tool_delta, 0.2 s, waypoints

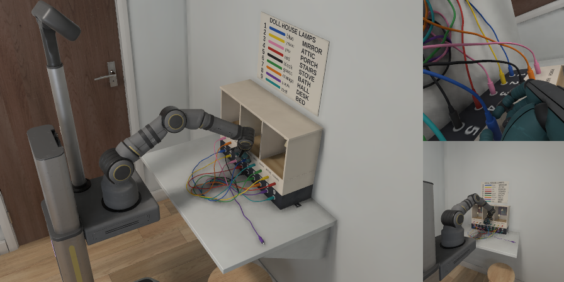R 151 1092 1546, 43 90 10, -56 17 81, 9, tips 15 24 91, 14 55 92, 6 36 58. Base. Camera 1189, 0 54 84, 100 0 0

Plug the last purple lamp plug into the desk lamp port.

R500500500500500500499t500500500i501500500m500501503 B500500500
